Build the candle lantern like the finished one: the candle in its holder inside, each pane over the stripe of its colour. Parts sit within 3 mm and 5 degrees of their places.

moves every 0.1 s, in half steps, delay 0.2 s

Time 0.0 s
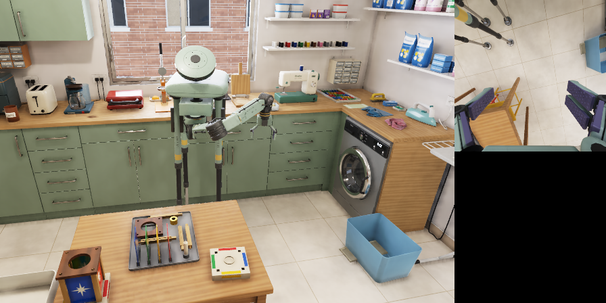C526 R558697704500600500600500497120e489663653

hold
B504500500
B513500500
B525499500
B537498500
B548498500
B555498500
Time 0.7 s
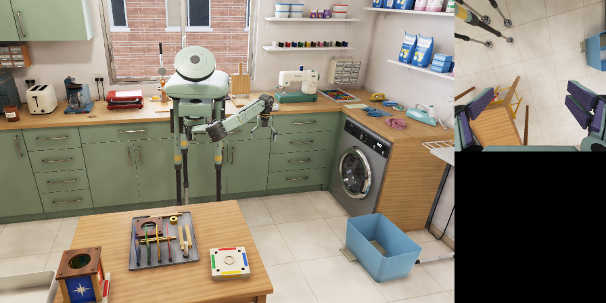C526 R557697696500600500600500497120e488663647

B561498500
B563498500
B562497501
B560497501
B554498500
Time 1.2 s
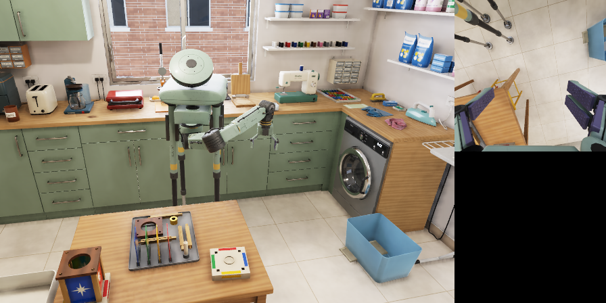C526 R555697664500600500600500497120e486663617

B546499500
B536499500
B523499500
B511499500
hold
